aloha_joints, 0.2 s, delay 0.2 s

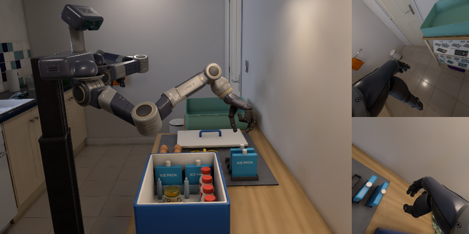R joints 42 78 -58 68 36 -87 28, 644 -376 246, -6 -17 -98, 94 -34 0, 29, tips 15 25 125, 24 68 125, 6 69 126, -10 40 66, -22 39 60. L joints 42 98 80 99 -62 -102 -91, 162 628 273, 0 0 -100, -71 -71 0, 96, tips 15 12 123, 21 -106 124, 4 -106 125, -13 -107 122, -28 -104 102. Torso joints 640. Base. Camera 236 -1447 612, 14 95 -27, 99 -16 -4
[0.728, 1.713, 1.393, 1.733, -1.087, -1.772, -1.580, 1.00, 0.015, 0.012, 0.123, 0.021, -0.106, 0.124, 0.004, -0.106, 0.125, -0.013, -0.107, 0.122, -0.028, -0.104, 0.102, 0.725, 1.360, -1.017, 1.179, 0.633, -1.518, 0.495, 0.30, 0.015, 0.025, 0.125, 0.024, 0.068, 0.125, 0.006, 0.069, 0.126, -0.010, 0.040, 0.066, -0.022, 0.039, 0.060, 0.640, 0.000, 0.000, 0.000]

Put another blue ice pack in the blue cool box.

[0.728, 1.712, 1.394, 1.734, -1.087, -1.773, -1.581, 1.00, 0.015, 0.012, 0.123, 0.021, -0.106, 0.124, 0.004, -0.106, 0.125, -0.013, -0.107, 0.122, -0.028, -0.104, 0.102, 0.655, 1.274, -1.077, 1.124, 0.639, -1.317, 0.280, 0.30, 0.015, 0.025, 0.125, 0.024, 0.068, 0.125, 0.006, 0.069, 0.126, -0.010, 0.041, 0.066, -0.021, 0.039, 0.060, 0.640, 0.000, 0.000, 0.000]
